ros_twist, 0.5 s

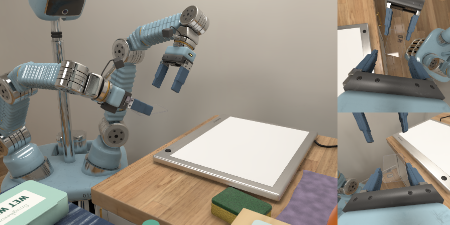R 427 289 101, -35 80 -49, 92 40 0, 67. L 388 372 153, 28 -46 -84, -89 -46 -4, 86. Camera 1298 209 365, -93 18 -31, 18 98 0

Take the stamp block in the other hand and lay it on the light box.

right_twist: {linear: {x: 0.000, y: 0.000, z: 0.000}, angular: {x: 0.00, y: 0.00, z: 0.00}}
right_gripper: {position: 0.056}
left_twist: {linear: {x: 0.011, y: -0.015, z: -0.026}, angular: {x: 0.01, y: 0.08, z: -0.09}}
left_gripper: {position: 0.086}
